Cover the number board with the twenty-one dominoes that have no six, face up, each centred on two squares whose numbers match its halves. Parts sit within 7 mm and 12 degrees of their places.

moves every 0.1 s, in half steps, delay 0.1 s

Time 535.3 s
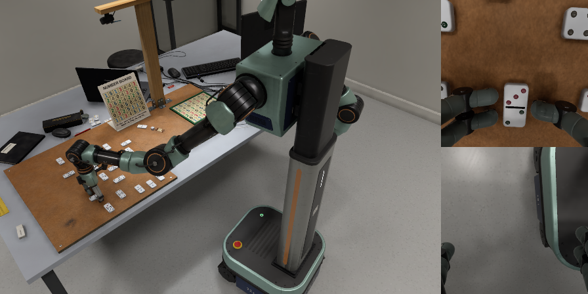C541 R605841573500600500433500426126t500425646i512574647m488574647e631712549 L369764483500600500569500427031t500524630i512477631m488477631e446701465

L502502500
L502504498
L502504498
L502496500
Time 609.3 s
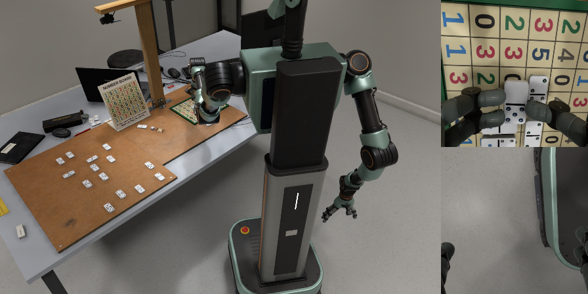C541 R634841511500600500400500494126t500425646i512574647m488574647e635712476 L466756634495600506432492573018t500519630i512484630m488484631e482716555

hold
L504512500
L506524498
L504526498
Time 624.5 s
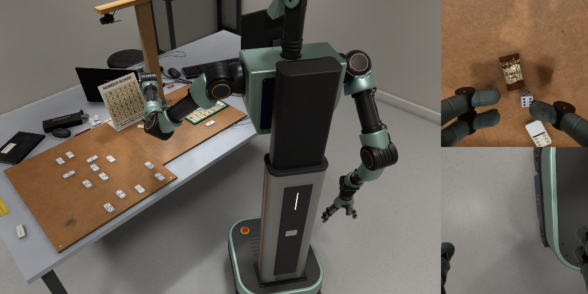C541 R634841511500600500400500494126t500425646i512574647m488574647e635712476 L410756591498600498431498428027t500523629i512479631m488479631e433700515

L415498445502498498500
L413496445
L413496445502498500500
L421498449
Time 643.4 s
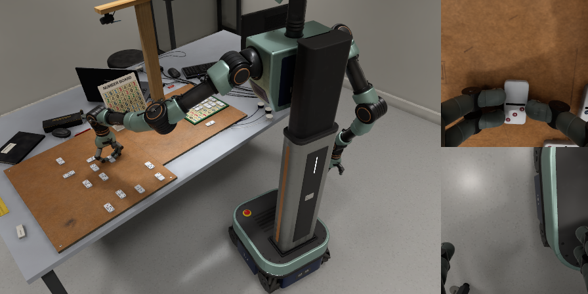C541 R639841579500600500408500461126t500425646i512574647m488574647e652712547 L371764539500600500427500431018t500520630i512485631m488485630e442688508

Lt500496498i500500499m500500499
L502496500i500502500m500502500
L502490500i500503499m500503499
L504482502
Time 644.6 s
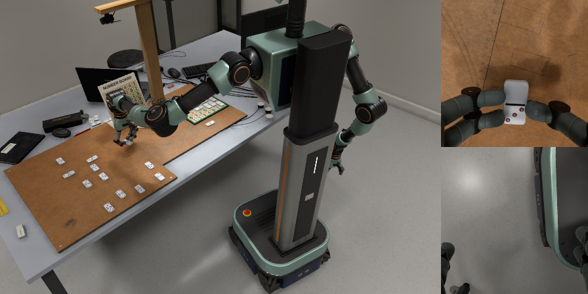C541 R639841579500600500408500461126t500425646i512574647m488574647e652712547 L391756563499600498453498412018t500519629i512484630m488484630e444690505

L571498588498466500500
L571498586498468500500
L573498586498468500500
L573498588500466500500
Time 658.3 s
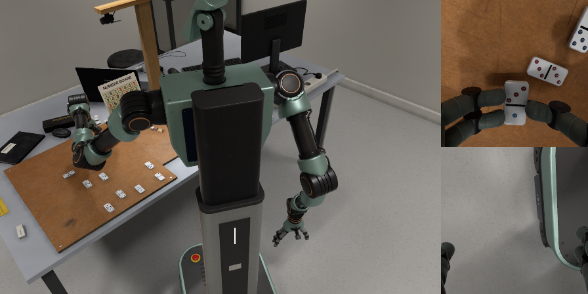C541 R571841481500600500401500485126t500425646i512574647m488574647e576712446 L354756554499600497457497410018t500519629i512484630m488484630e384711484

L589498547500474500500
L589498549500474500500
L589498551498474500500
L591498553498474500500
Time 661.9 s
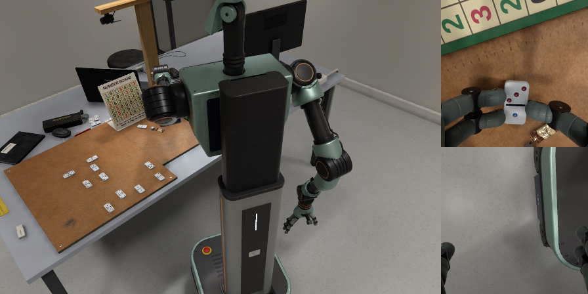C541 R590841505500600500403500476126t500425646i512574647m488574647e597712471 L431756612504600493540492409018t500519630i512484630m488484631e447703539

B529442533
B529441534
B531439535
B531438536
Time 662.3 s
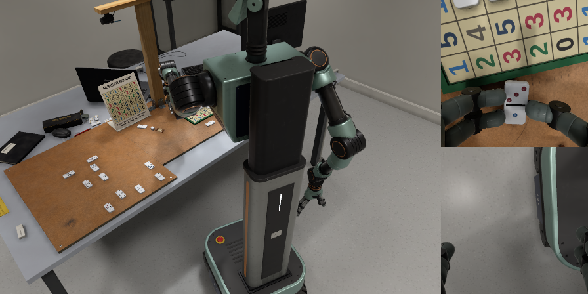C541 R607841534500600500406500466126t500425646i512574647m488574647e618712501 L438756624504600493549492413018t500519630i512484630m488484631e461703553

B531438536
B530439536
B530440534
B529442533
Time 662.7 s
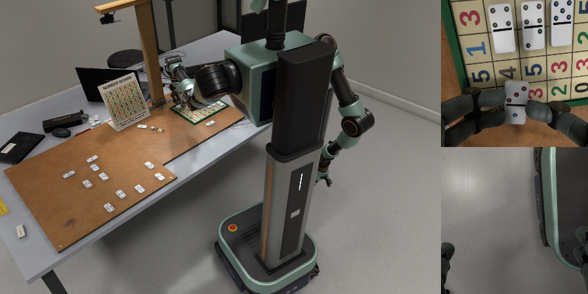C541 R621841565500600500410500456126t500425646i512574647m488574647e635712533 L444756636505600494558492419018t500519630i512484630m488484631e474703568

B526448530
L498498496500500500500 B524452528
B521458525
B518463521
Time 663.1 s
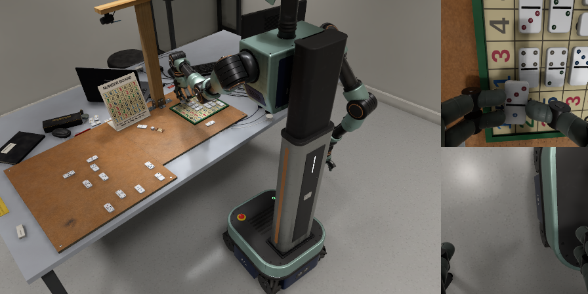C541 R630841591500600500414499449126t500425646i512574647m488574647e647712560 L447756647505600494565492424018t500519630i512484630m488484631e483703581

B514470517
B510478513
B506486508
B503494503
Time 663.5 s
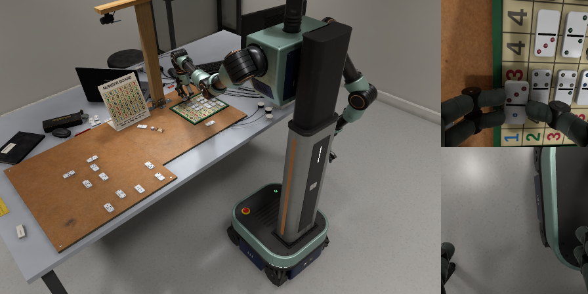C541 R633841604500600499416499445126t500425646i512574647m488574647e651712573 L449756652506600494568492427018t500519630i512484630m488484631e487703587

hold
hold
hold
hold
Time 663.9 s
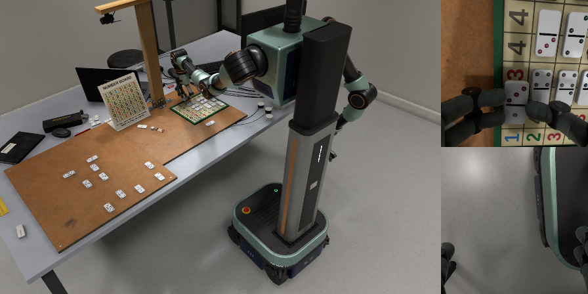C541 R633841603500600500416500445126t500425646i512574647m488574647e651712574 L448756651506600494568492427018t500519630i512484630m488484631e487703588

L506512502
L510524505
L508528502
L504522500
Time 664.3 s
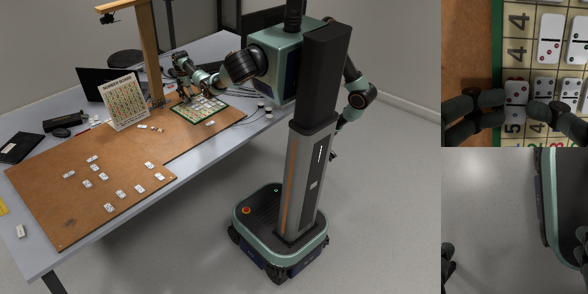C541 R633841604500600500416500445126t500425646i512574647m488574647e651712574 L450760652506600494568492427018t500519630i512484630m488484631e488703588

L500512498
hold
hold
Lt500497499i500502499m500502499
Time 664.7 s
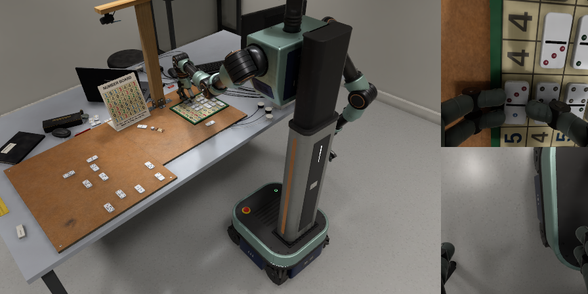C541 R633841604500600500416500445126t500425646i512574647m488574647e652712574 L450762652506600494568492427018t500519630i512484630m488484631e488703588

L500496498t500499500i500501500m500501500
Lt500501500i500499500m500499500
L500494498t500503500i500498500m500497500
L500488498t500504500i500496500m500496500
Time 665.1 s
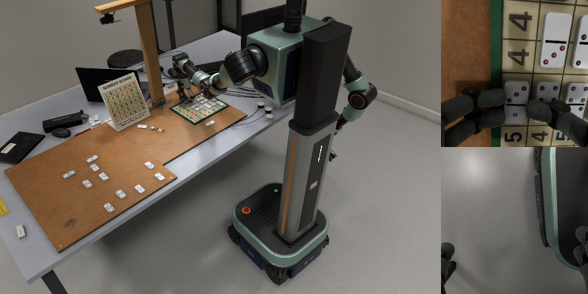C541 R633841604500600500416500445126t500425646i512574647m488574647e652712574 L450761652506600494568492427020t500520630i512484630m488483631e488703588

L500482496i500495500m500495500
L493480484500506500500
L484482467500514500500
L473484444502524500500
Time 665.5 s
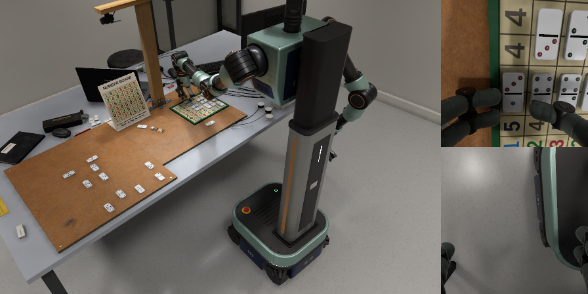C541 R633841604500600500416500445126t500425646i512574647m488574647e652712574 L448758649505600494564492424027t500523630i512479630m488479631e488705586

L462486428502534500500
L455490417500538502500
L449494413500540502500
L447498411502542500500
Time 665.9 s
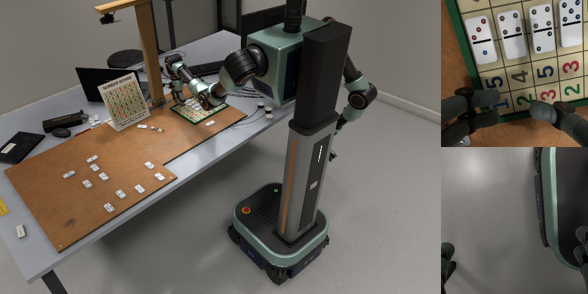C541 R633841604500600500416500445126t500425646i512574647m488574647e652712574 L438756632503600494541494409027t500523630i512479630m488479631e484713574

L445498413502542500500
L443498414500542500500
L441498416500542500500
L441498418502542500500
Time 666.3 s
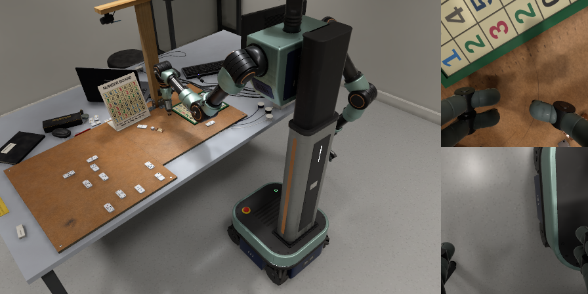C541 R633841604500600500416500445126t500425646i512574647m488574647e652712574 L426756614501600495511495401027t500523630i512479630m488479631e476717559

L441498418502542500500
L439498420502542500500
L436498422502542500500
L434498424502540500500
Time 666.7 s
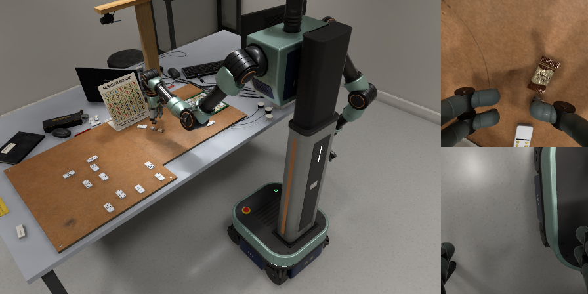C541 R633841604500600500416500445126t500425646i512574647m488574647e651712574 L412756597499600497479497402027t500523630i512479630m488478631e466715543

L432498422502542500500
L432498426502542500500
L430498430502542500500
L428498432502542498500
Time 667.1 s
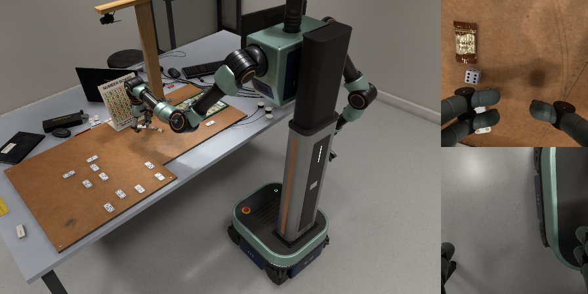C541 R633841604500600500416500445126t500425646i512574647m488574647e651712574 L397756580499600499449498414027t500523630i512479630m488478631e458708531

L428496432500542498500
L430496434500540500500
L437498444502534500500
L454498459502526500500
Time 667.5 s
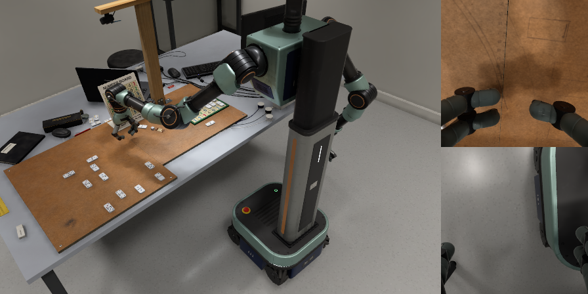C541 R633841604500600500416500445126t500425646i512574647m488574647e651712574 L382756567501600500427501432027t500523630i512479630m488478631e451700528

L470496472500518502500
L485496487500510502500
L496496496
hold
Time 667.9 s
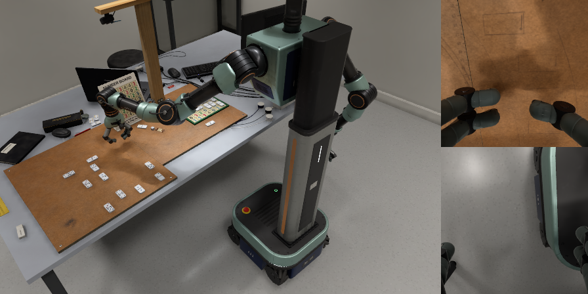C541 R633841604500600500416500445126t500425646i512574647m488574647e651712574 L377756563500600500421501439027t500523630i512479630m488478631e449697529

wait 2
L502498500
B500504502
B499517507
R500498498 B498533514
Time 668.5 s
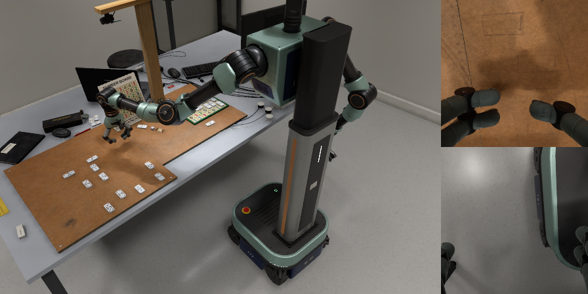C541 R632842603499600500417499445126t500425646i512574647m488574647e649712573 L377755562500600500421500438027t500523630i512479630m488478631e447697526

B496545519
B496551522
B496549521
B497537516
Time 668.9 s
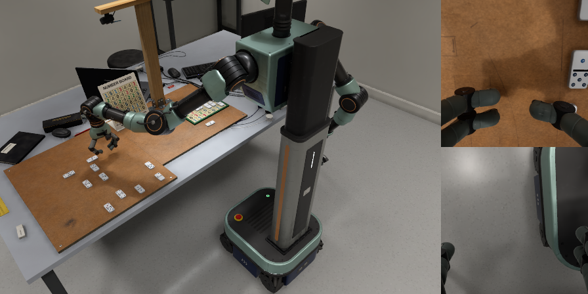C541 R614841593500600500420500440126t500425646i512574647m488574647e633712563 L361756536500600500425500434027t500523630i512479630m488478631e434697504

B498522510
L512488509498500502500
hold
L504496502
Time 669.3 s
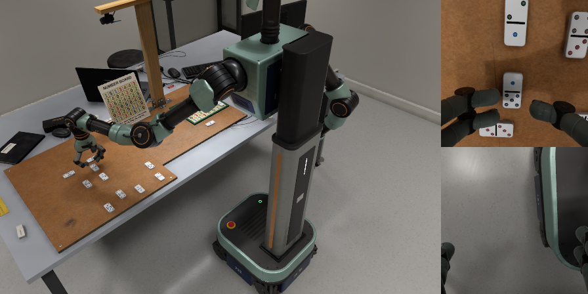C541 R608841588500600500422500438126t500425646i512574647m488574647e629712560 L356756525500600500427500432027t500523630i512479630m488478631e431697498

hold
hold
hold
hold
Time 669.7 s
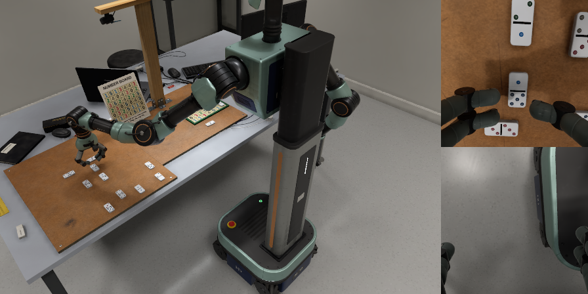C541 R608841588500600500421500438126t500425646i512574647m488574647e629712560 L357756526500600500427500432027t500523630i512479630m488478631e431697498

hold
hold
hold
L500518498
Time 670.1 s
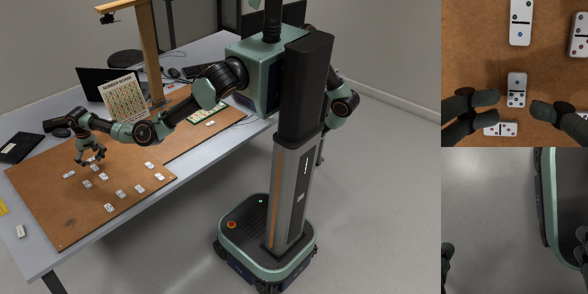C541 R608841588500600500421500438126t500425646i512574647m488574647e629712560 L357756526500600500427500432027t500523630i512479630m488478631e431697498

L500538498
L502538500
L502526500
L502512498
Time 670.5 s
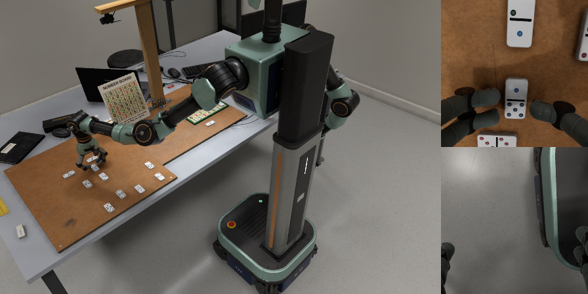C541 R608841588500600500421500438126t500425646i512574647m488574647e629712560 L356763526500600500427500432027t500523630i512479630m488478631e431698500

hold
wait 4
L502496502
hold
hold
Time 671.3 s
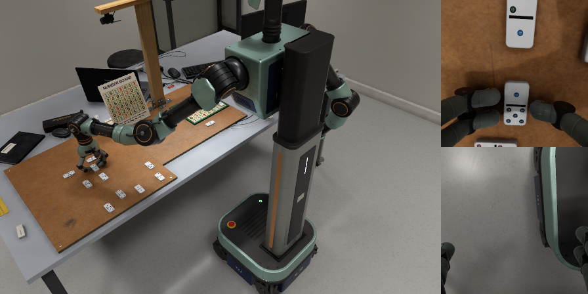C541 R608841588500600500422500438126t500425646i512574647m488574647e629712560 L357764526500600500427500432027t500523630i512479630m488478631e432698501

hold
Lt500493500i500504501m500505500
hold
Lt500494499i500505500m500505499
Li500505500m500505500
Lt500501499i500501500m500501500
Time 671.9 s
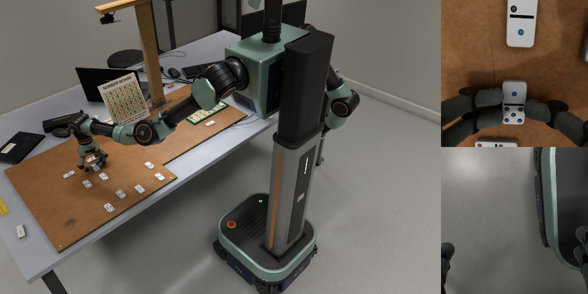C541 R608841588500600500422500438126t500425646i512574647m488574647e629712560 L357764526500600500427500432018t500517630i512482631m488483631e432698501

Lt500499498i500502499m500502499
L502496500
L502488500t500496498i500502499m500503499
L506476506500494500500
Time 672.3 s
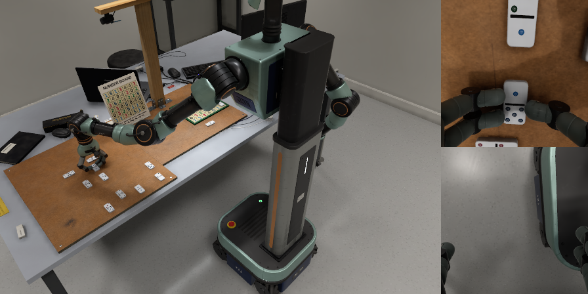C541 R608841588500600500421500438126t500425646i512574647m488574647e629712560 L357763526500600500427500432018t500518629i512483631m488483631e432698500

L515470517500484500500
L528470532500470500500
L541472547502456500500i500503499
L551480559502446498500
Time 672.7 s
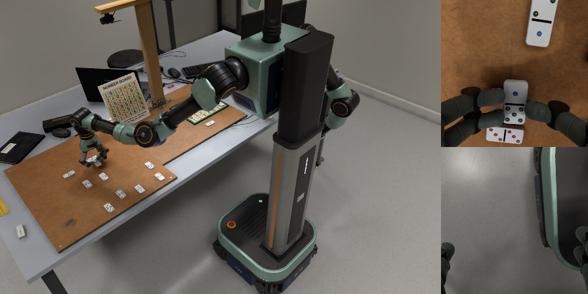C541 R608841588500600500421500438126t500425646i512574647m488574647e629712560 L360758531500600500439500421018t500518630i512483631m488483631e434701498

L556488567502438498500
L556494569502436498500
L556496569502434498500
L558498570502434500500
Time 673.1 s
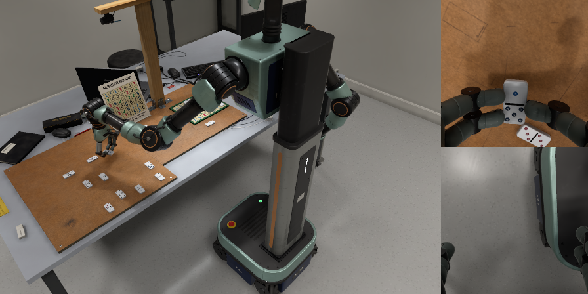C541 R608841588500600500421500438126t500425646i512574647m488574647e629712560 L372756545500600501481501402018t500518630i512483631m488483631e439707502

L558498570504436500500
L556498569504436500500
L558498570502434500500
L558498570502434500500
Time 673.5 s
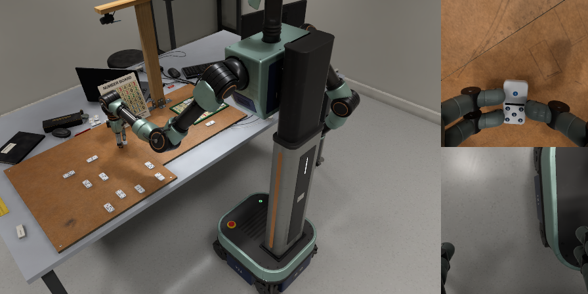C541 R608841588500600500421500438126t500425646i512574647m488574647e629712560 L384756561499600503529504404018t500518630i512483631m488483631e446714510

L558498570502434500500
L554498567502438500500
L550498563502442500500
L543498553502450502500
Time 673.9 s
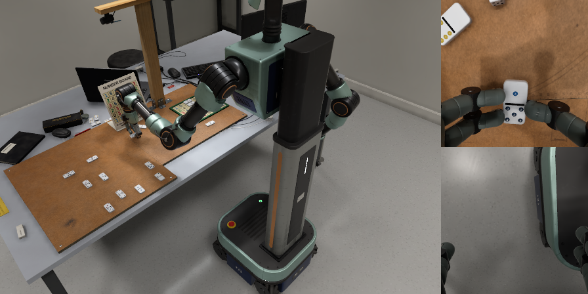C541 R608841589500600500422500438126t500425646i512574647m488574647e629712560 L396756576497600503570505429018t500518630i512483631m488483631e455718522

L530498536502466502500
L521498521500478500500
hold
hold
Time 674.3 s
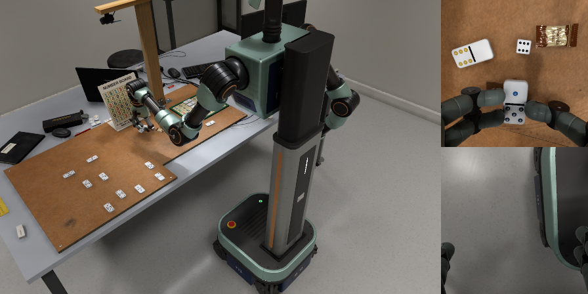C541 R608841589500600500422500438126t500425646i512574647m488574647e629712560 L402756583495600503585505447018t500518630i512483631m488483631e458719527

hold
hold
hold
L500500498
hold
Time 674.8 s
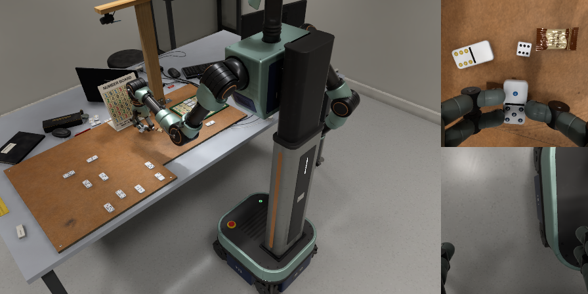C541 R608841589500600500421500438126t500425646i512574647m488574647e629712560 L402756583496600503584505447018t500518630i512483631m488483631e458719527

Lt500497499i500503498m500504498
hold
hold
B499497499
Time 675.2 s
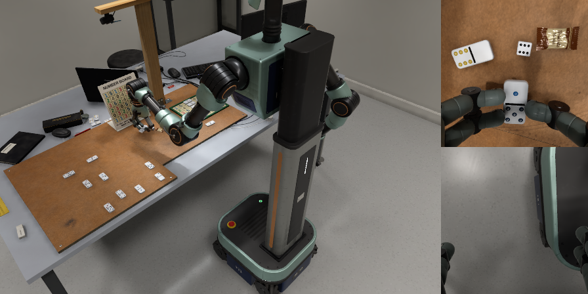C541 R608841589500600500421500438126t500425646i512574647m488574647e629712560 L402756583496600503584505447018t500518630i512484630m488484631e458719527

B495490494
B490479488
L508494500 B485468482
B480459477
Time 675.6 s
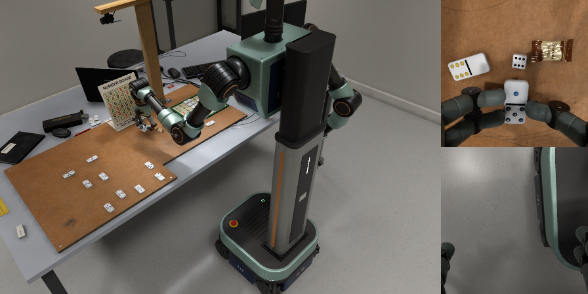C541 R615841589500600500420500440126t500425646i512574647m488574647e638712561 L409756588496600503583505445018t500519630i512484630m488484631e467720533

L508494502500500502500 B476452473
B473446469
L500498498 B471442467
B471442467
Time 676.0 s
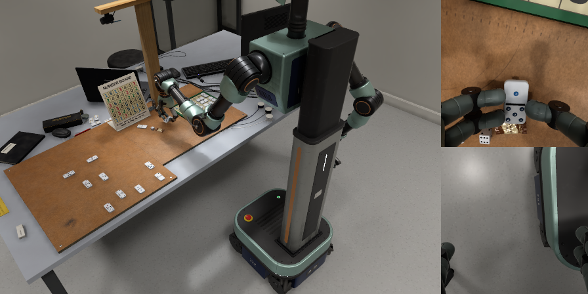C541 R643841590500600500415500447126t500425646i512574647m488574647e665711560 L438756607496600503578505438018t500519630i512484630m488484631e492720547

B472443467
B474446468
B476452472
B480460477
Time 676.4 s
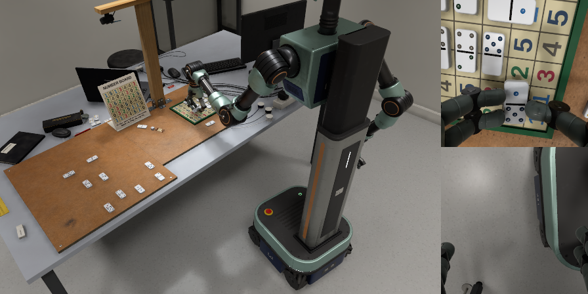C541 R674841589499600500410499456126t500425646i512574647m488574647e692712556 L472756626496600504572506430018t500519630i512484630m488484631e518720560

B485469482
B490479487
B495490494
hold
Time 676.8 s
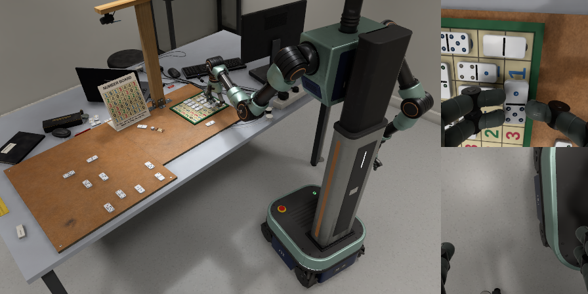C541 R690841586499600500408499460126t500425646i512574647m488574647e703711554 L489755633496600504568506427018t500519630i512484630m488484631e530720565

hold
hold
hold
hold
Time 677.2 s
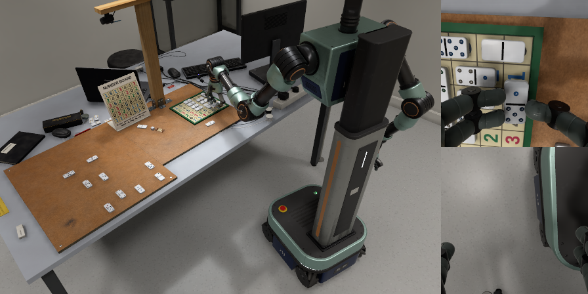C541 R689841586500600500408500460126t500425646i512574647m488574647e703712554 L488756633496600504568505427018t500519630i512484630m488484631e529720565

hold
hold
L498512500t500496498i500502500
L498524502500502500500
